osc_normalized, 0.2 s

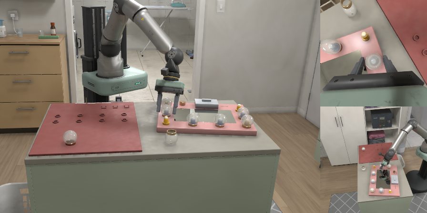R 679 -128 49, 24 -35 -91, -83 -56 0, 55. Base. Camera 1679 -989 563, -72 60 -35, 63 78 3

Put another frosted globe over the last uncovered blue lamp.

[0.001, -0.001, 0.008, 0.000, 0.000, 0.000, -0.10, 0.000, 0.000, 0.000]
